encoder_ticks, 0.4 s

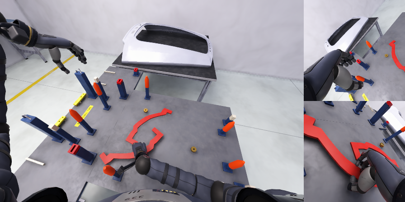R joints 7 9 -71 99 -19 -70 55, 313 86 16, -1 0 -100, 93 36 0, 18, tips 16 24 107, 17 70 108, 7 44 63, -10 42 56, -22 42 51. L joints 57 52 -14 102 77 -98 -4, 537 320 488, 7 -5 -100, -82 57 -9, 62, tips 15 -9 125, 21 -86 126, 4 -85 125, -12 -86 122, -28 -88 109. Torso joints 759. Base. Head 0 50. Camera 128 0 746, 64 0 -77, 0 -100 0
2130,2151,1244,3180,1827,1249,2671,18,16,24,107,17,70,108,7,44,63,-10,42,56,-22,42,51,2695,2637,1887,3203,2929,935,1998,62,15,-9,125,21,-86,126,4,-85,125,-12,-86,122,-28,-88,109,759,0,0,2048,2049,2618

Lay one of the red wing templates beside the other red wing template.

2133,2152,1234,3149,1820,1277,2691,3,18,44,99,20,50,97,7,44,63,-10,42,56,-21,41,52,2692,2637,1888,3205,2929,937,1998,62,15,-8,125,21,-86,126,4,-86,125,-12,-86,122,-28,-88,109,760,0,0,2048,2049,2618
